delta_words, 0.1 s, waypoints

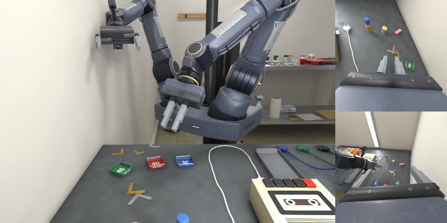R -152 25 733, 22 39 -89, -97 -1 -25, 110. L 0 217 547, -40 72 -57, -90 -18 40, 20. Camera 379, -1 31 95, 100 3 0

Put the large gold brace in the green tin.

R away 1 tipaway 0 L left 63 down 40 near 15 tipaway 10 ccw 11 tipright 8
